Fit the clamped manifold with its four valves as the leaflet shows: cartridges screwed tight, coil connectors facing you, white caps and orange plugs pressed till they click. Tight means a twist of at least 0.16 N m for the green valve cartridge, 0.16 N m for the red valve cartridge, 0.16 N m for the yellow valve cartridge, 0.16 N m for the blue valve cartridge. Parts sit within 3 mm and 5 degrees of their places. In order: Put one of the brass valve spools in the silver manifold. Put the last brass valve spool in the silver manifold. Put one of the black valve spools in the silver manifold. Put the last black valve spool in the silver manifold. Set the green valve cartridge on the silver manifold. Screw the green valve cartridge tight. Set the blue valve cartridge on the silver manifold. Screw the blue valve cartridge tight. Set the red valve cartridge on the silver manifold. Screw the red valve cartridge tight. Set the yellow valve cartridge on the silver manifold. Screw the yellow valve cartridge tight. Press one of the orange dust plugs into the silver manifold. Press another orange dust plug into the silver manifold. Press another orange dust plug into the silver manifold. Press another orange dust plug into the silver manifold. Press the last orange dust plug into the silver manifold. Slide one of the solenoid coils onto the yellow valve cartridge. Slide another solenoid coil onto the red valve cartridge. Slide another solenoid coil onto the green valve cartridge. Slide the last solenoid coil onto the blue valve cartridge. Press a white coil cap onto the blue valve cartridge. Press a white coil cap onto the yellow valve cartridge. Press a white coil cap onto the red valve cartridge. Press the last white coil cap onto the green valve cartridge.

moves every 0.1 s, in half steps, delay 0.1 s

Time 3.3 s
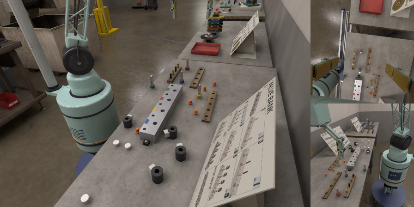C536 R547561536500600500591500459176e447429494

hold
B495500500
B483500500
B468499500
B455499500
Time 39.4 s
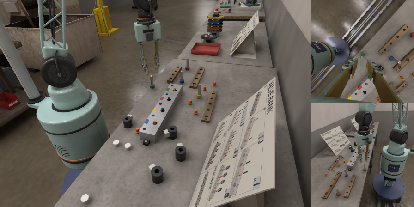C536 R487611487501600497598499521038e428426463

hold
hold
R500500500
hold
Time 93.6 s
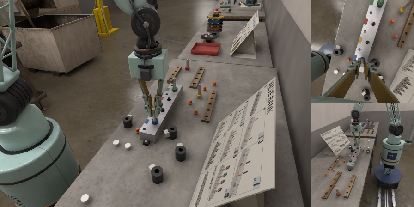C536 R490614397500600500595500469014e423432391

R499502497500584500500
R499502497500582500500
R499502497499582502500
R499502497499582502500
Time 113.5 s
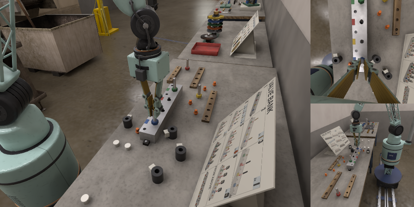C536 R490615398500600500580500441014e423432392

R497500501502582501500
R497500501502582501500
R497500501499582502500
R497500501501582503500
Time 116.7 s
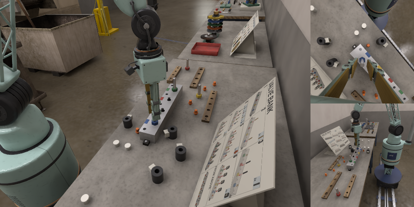C536 R490615397500600500470500595040e424433392

hold
R500504500500478500500
R500510500500444500500
R500514500500422500500
R500514500500416500500
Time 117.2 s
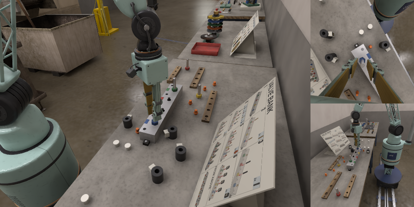C536 R490617397500600500440500580040e426433392

R500514500500416500500
R500514500500416500500
R500514500500416500500
R500514500500416500500
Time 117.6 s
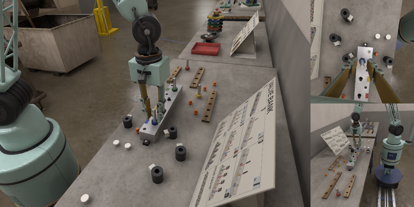C536 R490619398500600500407500538040e428434392

R500514500500418500500
R500514500500416500500
R500514500501416498500
R500514500500416500500
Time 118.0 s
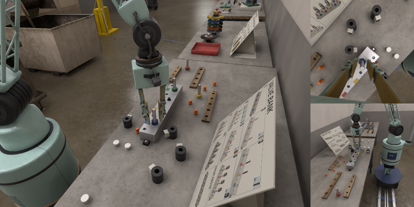C536 R490622398500600500403500477040e430436392

R498512499500418500500
R499508502500416500500
R500504500500420500500
R500502500500448500500
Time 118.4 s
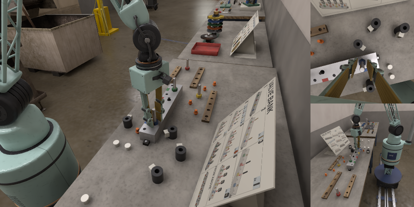C536 R490624398500600500434500425040e433437393

R500500500500480500500
hold
R500500500
R500502500500502500460
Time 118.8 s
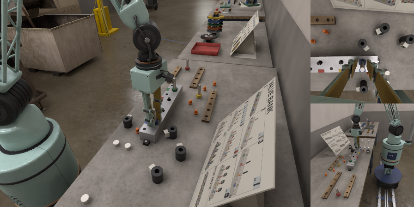C536 R490624398500600500447500415040e433437393

R500500500
hold
hold
hold
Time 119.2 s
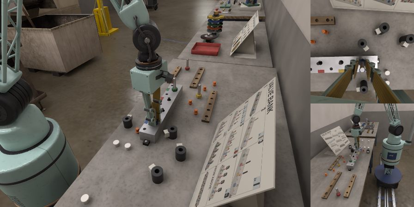C536 R490625398500600500446500416027e433437393

hold
R500500500500504500500
R500500500500528500500
R500500500500554500500
R500500500500570500500
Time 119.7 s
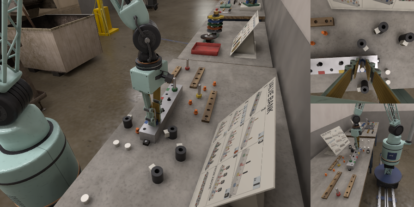C536 R490625398500600500440500420026e433437393

R500500500500574500500
R500500500500574500500
R500500500500572500500
R500500500500574500500
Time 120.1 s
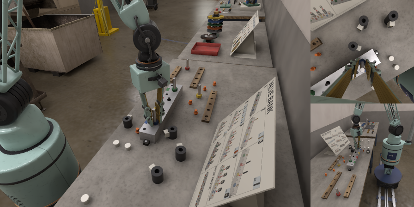C536 R490625398500600500408500461026e433437393

R500500500500572500500
R500500500500556500500
R498500499500538500500
R498500499500524500500
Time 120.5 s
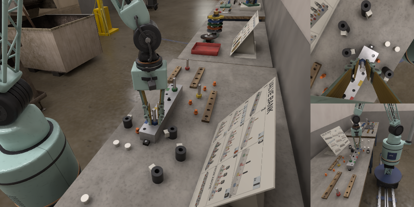C536 R490625398500600500400500509026e433437393

R498500499500516500500
R498500499500512500500
R498500499500510500500
R498500499500510500500
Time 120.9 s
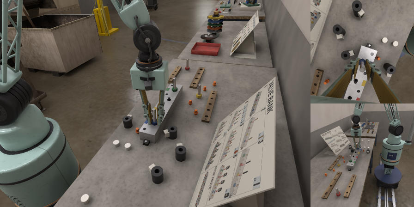C536 R490625398500600500403500523026e433437393

R498500499500510500500
R498500499500510500500
R498500499500512500500
R498500499500512500500
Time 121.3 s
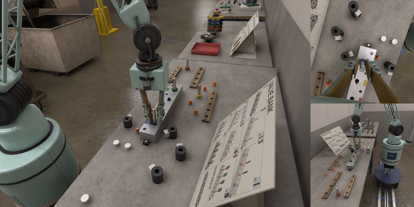C536 R490625398500600500404500529026e433437393

R498500499500510500500
R498500499500510500500
R498500499500512500500
R498500499500518500500
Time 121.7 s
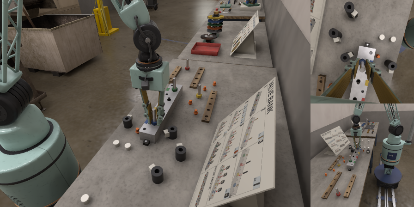C536 R490625398500600500407500536026e433437393

R500500500500498500500
R500500500500492500500
hold
hold
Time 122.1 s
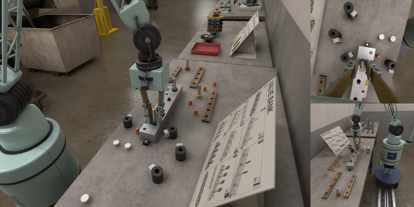C536 R490625398500600500407500536027e433437393

hold
R500500500500500500523
hold
hold
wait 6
